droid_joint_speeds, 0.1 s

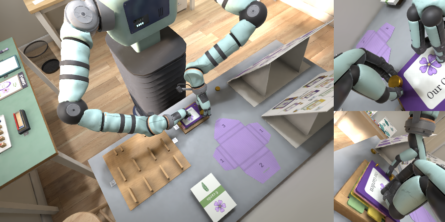R joints 54 50 -89 94 -24 21 64, 386 -54 32, 4 42 -91, 8 90 42, 0, tips 18 37 68, 14 42 105, 5 37 63. L joints 81 27 -109 106 51 -83 142, 412 25 37, 0 1 -100, -100 7 0, 18, tips 13 -22 105, 19 -53 106, 5 -53 105. Torso joints 286. Base. Camera 714 -304 819, -45 22 -86, 57 82 -9

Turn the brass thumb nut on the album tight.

[0.02, 0.02, -0.01, 0.04, 0.01, -0.02, 0.02, 1.00, 0.000, 0.000, 0.000, 0.000, 0.000, 0.000, 0.000, 0.000, 0.000, 0.29, 0.34, -0.40, 0.03, -1.13, 1.85, -1.53, 0.96, -0.008, -0.017, -0.005, 0.000, 0.000, 0.000, 0.000, 0.000, 0.000, -0.009, 0.000, 0.000, 0.00]
